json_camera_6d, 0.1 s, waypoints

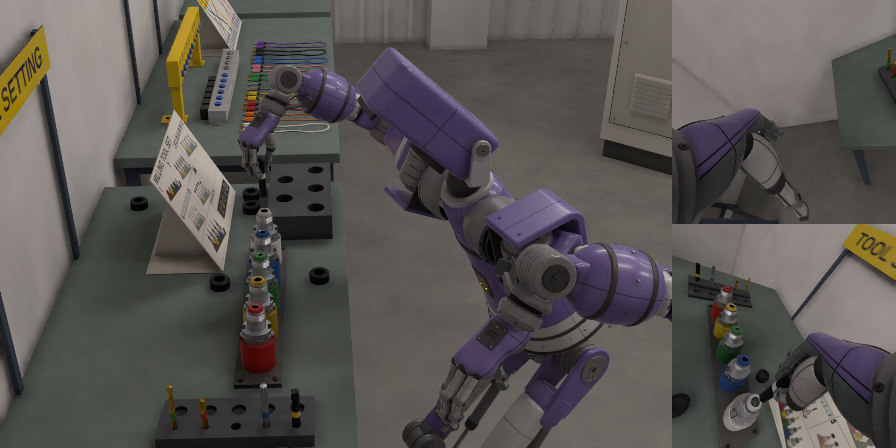R -178 -127 2114, 2 87 50, -69 37 -62, 9, tips 15 34 124, 24 59 125, 6 57 125, -10 43 56. L 205 260 1328, 1 86 50, 83 -29 47, 96, tips 15 12 123, 21 -106 124, 4 -106 125, -13 -107 122. Base. Camera 1217, -1 -86 -50
{"right": {"position": [-0.178, -0.127, 2.114], "rotation": [0.721, 0.334, -0.608, -0.693, 0.370, -0.619], "gripper": 0.009, "thumb": [0.015, 0.034, 0.124], "index": [0.024, 0.059, 0.125], "middle": [0.006, 0.057, 0.125], "ring": [-0.010, 0.043, 0.056]}, "left": {"position": [0.205, 0.260, 1.328], "rotation": [-0.553, -0.413, 0.723, 0.833, -0.285, 0.474], "gripper": 0.096, "thumb": [0.015, 0.012, 0.123], "index": [0.021, -0.106, 0.124], "middle": [0.004, -0.106, 0.125], "ring": [-0.013, -0.107, 0.122]}, "base": [0.000, 0.000, 0.000]}

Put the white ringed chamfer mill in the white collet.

{"right": {"position": [-0.178, -0.115, 2.122], "rotation": [0.721, 0.334, -0.607, -0.693, 0.370, -0.619], "gripper": 0.000, "thumb": [0.017, 0.054, 0.116], "index": [0.021, 0.048, 0.121], "middle": [0.006, 0.048, 0.121], "ring": [-0.010, 0.042, 0.056]}, "left": {"position": [0.206, 0.259, 1.328], "rotation": [-0.553, -0.413, 0.723, 0.833, -0.285, 0.474], "gripper": 0.096, "thumb": [0.015, 0.012, 0.123], "index": [0.021, -0.106, 0.124], "middle": [0.004, -0.106, 0.125], "ring": [-0.013, -0.107, 0.122]}, "base": [-0.001, 0.000, 0.000]}
